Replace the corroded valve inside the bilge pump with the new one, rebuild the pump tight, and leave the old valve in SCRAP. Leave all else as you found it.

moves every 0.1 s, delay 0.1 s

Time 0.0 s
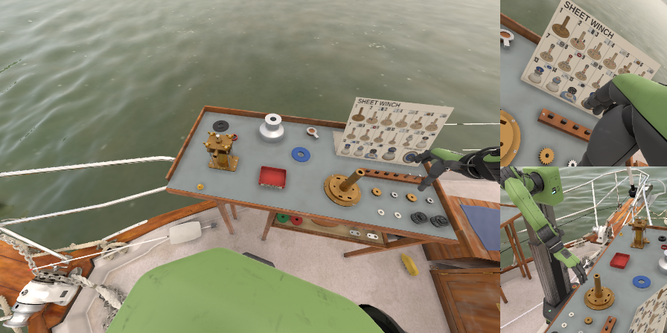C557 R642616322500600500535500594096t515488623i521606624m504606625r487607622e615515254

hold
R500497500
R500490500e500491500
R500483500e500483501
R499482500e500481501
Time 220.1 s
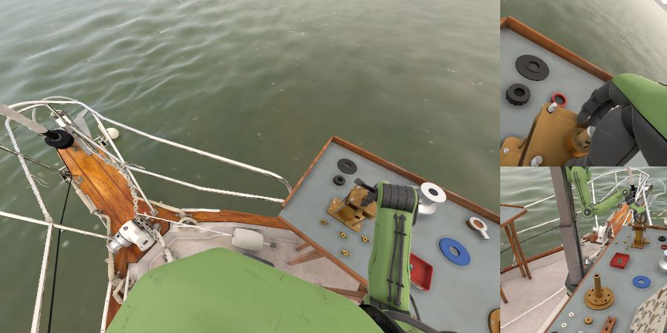C557 R611643311502600500579498562049t515515624i523579626m506579625r490541562e577624228

Ri501500500r500500503
hold
hold
R499498500t500501500
R499492500500501500500
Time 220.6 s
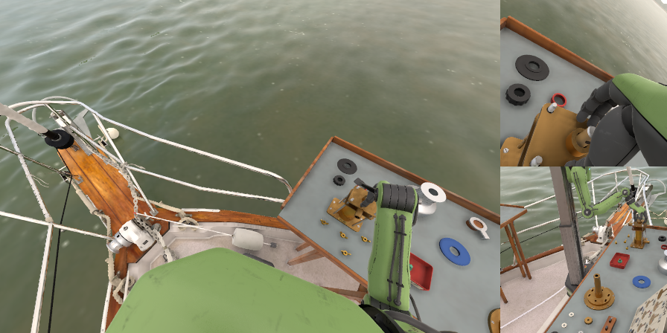C557 R611643311502600500579498562050t515514624i524579626m506579625r490541566e577624228

R500484500500502500500
R500477500500503500500
R500473499500504500500
R503477494501505499500
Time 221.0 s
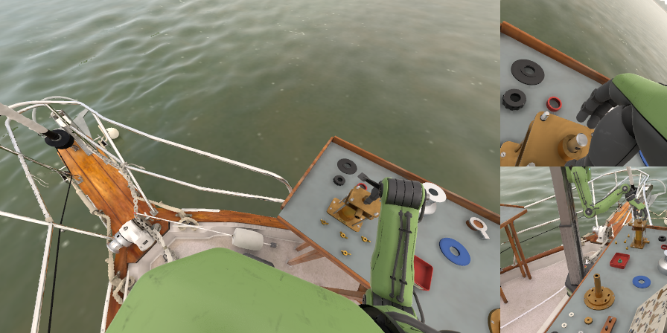C557 R611637310502600500580498559049t515515624i524579626m506579625r490541566e579623230

R506486488501505498500
R509498477500505497500
R513508469498506496500
R516519464497507496500
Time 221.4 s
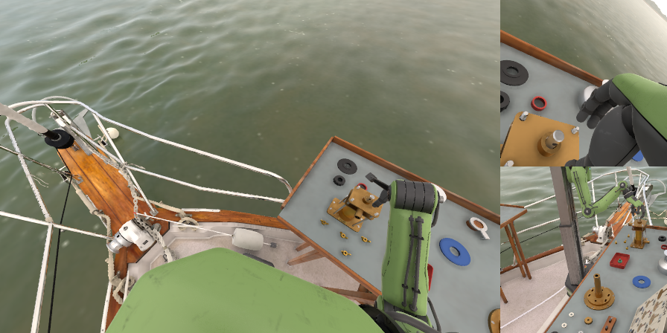C557 R614631303506600500585495552049t515515624i524579626m506579625r490541566e583621227

R516527465497506497500
R513537471498505499500
R509544478500504502500
R507550484501503504500
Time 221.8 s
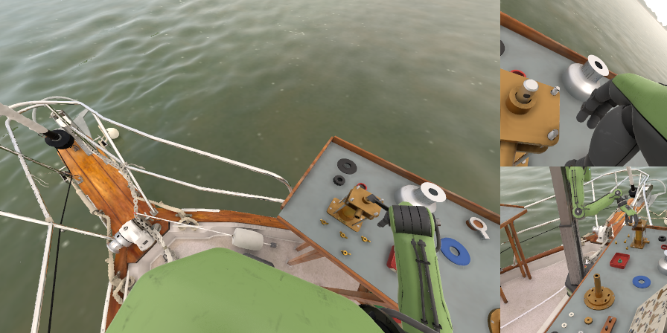C557 R620644290509600496589494545049t515515624i524579626m506579625r490541566e587617210

R505551488501502504500
R504548490502501504500
R503541492502501504500
R502531494502501503500
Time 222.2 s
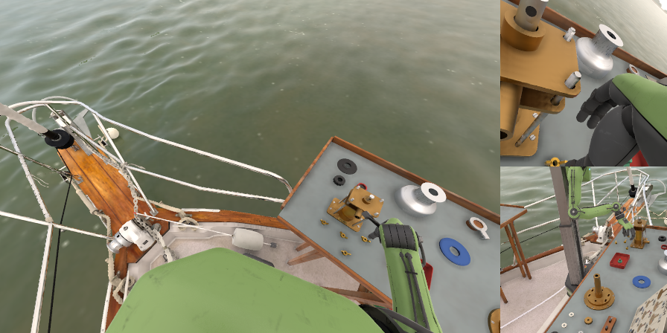C557 R622666285502600498590498543049t515515624i524579626m506579625r490541566e583618202

R501521496
R501510498501500501500
hold
hold
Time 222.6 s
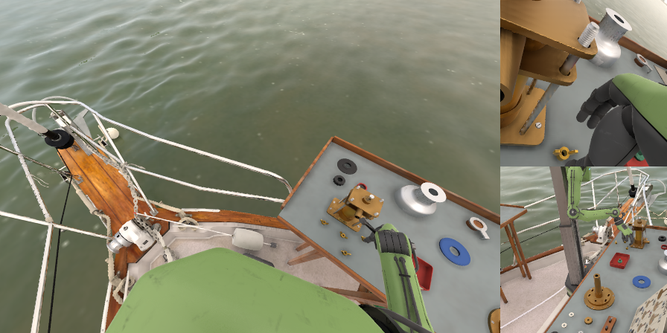C557 R623673283500600500591500542049t515515624i524579626m506579625r490541566e581619201

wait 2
R500504500500499500500t500504500i500495500m500496500
R500508499500498500500t500505500i500494500m500495500
R500512499500497500500i500494500m500495500
R500514500500496500500t500504500i500495500m500495500
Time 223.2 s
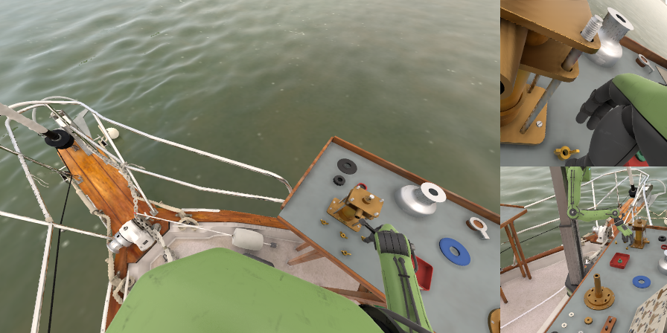C557 R623675283500600500590500543043t515517624i524575626m506576625r490541566e581619201

R500517499500495500500t500504500m500495500
R500519499500495500500t500504500
R499518499500496500500t501506499i499496499m500497499r500500499
R500513500500497500500t500502500i500499500m500499500r500499500
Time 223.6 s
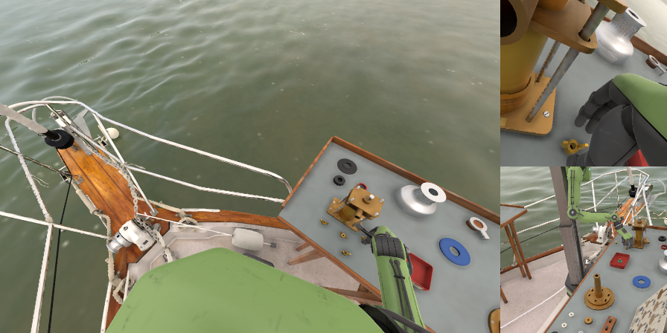C557 R623682283500600500587500549033t515522624i524571626m506570625r490541566e579620201

R500507501500498500500
hold
Ri500501500
hold
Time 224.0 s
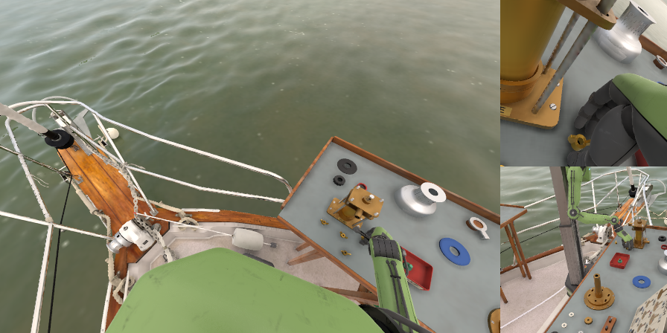C557 R623686283500600500586500552030t515524624i524569626m506570625r490540566e578621202

Rt500504500i500495500m500496500
Rt500505500m500495500
Ri500494500m500495500
Rt500505500i500494500m500495500
Rt500504500i500494500m500495500
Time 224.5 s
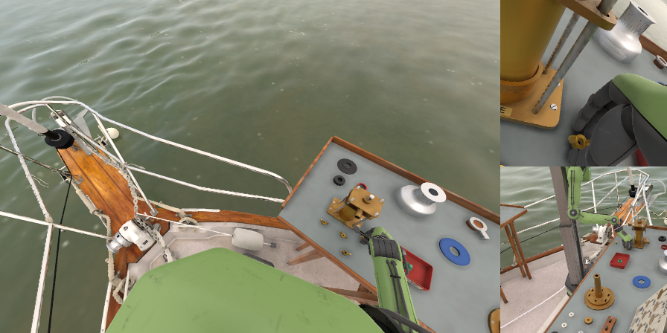C557 R623686283500600500586500552021t515528624i524564626m506565625r490540566e577621202

Rt500504500i500494500m500495500
Rt500505500i500493499m500495500
Rt500505500i500493499m500495500
Rt500500499i500493500m500499500
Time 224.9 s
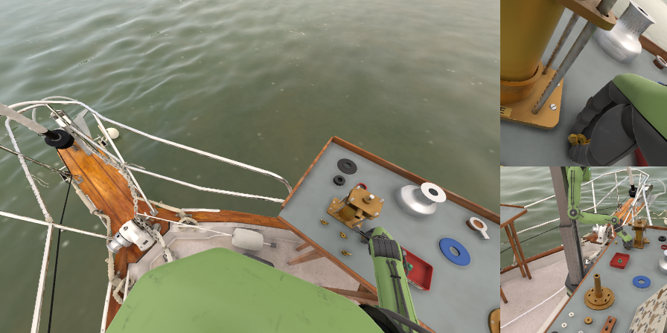C557 R623686283500600500586500552010t515533625i524557626m506559626r490540566e578621202

Rt500504499i499499500m500498499
Rt501508497i498498498m500496497r500501498
Rt501513497i498497498m500495498r500500497
R500499500i499496498
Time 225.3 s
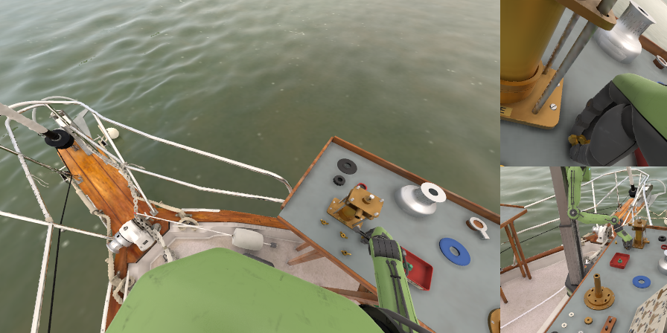C557 R623686283500600500586500552009t515533624i524556625m506558625r490540565e578621202

R500492500500502500500t501510497r500500497
R501483501500504500500m500495497r500500497
R503472503500507500500m500494497
R505463506499508499500r500500497
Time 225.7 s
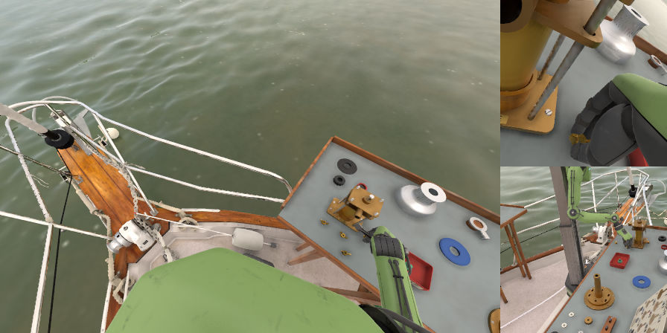C557 R623681283500600500588500548008t515534624i524556625m506559625r490540561e578620201

R508455511499509498500
R510451515499510498500
R510450518500509498500m499495498r500501498
R508450521500507498500
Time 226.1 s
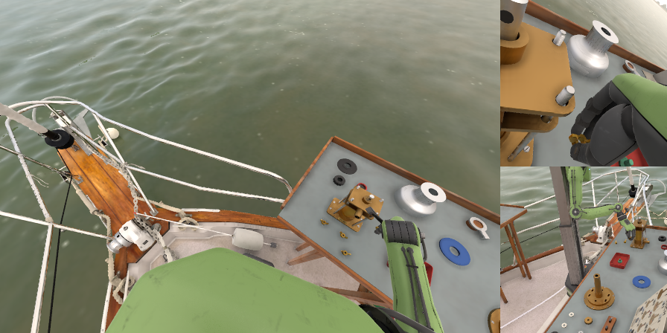C557 R627661288503600499594498535008t515534624i524556625m506558625r490540559e584618206

R505451525
R501454528500501500500m500495498r500501499
R497460530500499501500
R493468531501497502500
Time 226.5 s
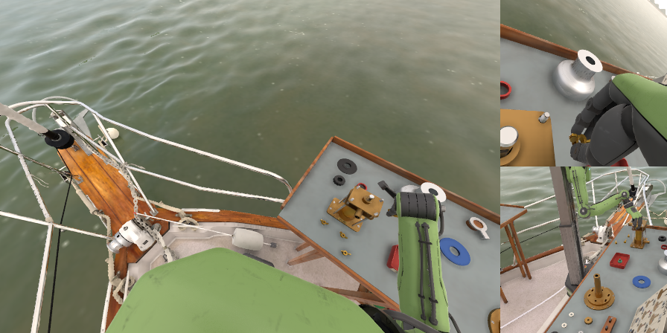C557 R628641299504600499595497531008t515534624i524556625m506558625r490542557e589617220

R493480527501495502500r500501499
R494492520501495502500
R496503511500496502500
R498510505500497501500
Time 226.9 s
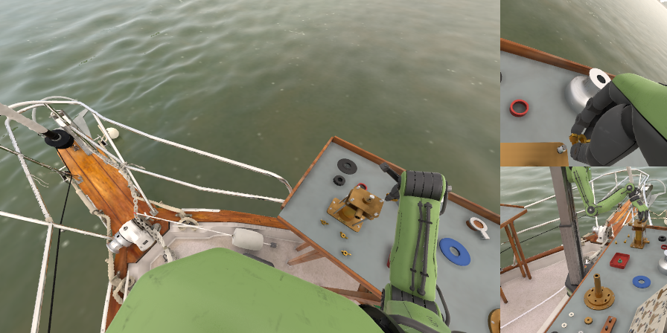C557 R626634309501600500593499537008t515534624i524556625m506558625r490543556e588617233

R499509501
R499504500
hold
hold
R499505501500499500500
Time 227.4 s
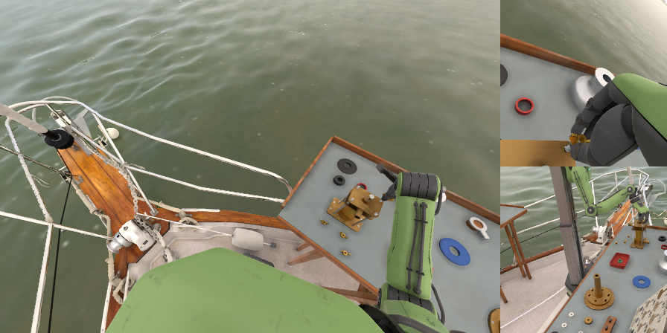C557 R625637310500600500592500539008t515534624i524556625m506558625r490543556e587618233

R498509501500497500500
R498510500
R499508500500499500500
R500506500500499500500
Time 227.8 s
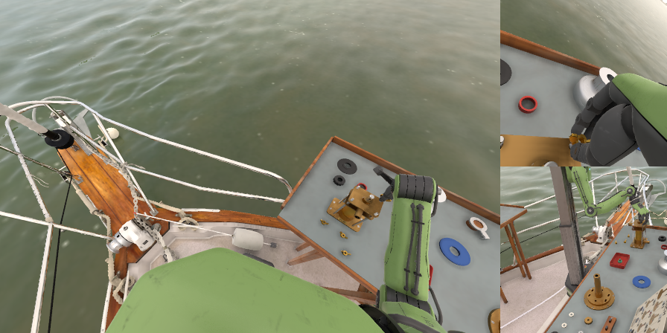C557 R625640310500600500591500541008t515534624i524556625m506558625r490543556e585619232

R500506500
R499504500
R499501500
hold
